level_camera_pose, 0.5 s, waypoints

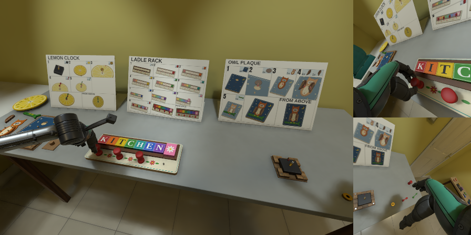R 474 224 183, 0 100 -1, 84 1 54, 96, tips 15 -12 123, 21 106 124, 4 106 125, -13 107 122, -28 104 102. L -328 435 358, -4 100 1, 56 3 -83, 17, tips 14 -32 123, 24 -66 125, 6 -61 123, -10 -40 59, -21 -40 53. Base. Head 11 32. Camera 494, -2 63 77, 100 3 0
R619556296500600499584501554096t500500500i500500500m500500500r500500500l500500500 L418609340496600501556503417017t500500500i500500500m500500500r500500500l500500500 B500500500 E500500

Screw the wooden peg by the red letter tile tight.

L418609339496600501466499406002t504475491i497517495m499509496r499499498l500499499
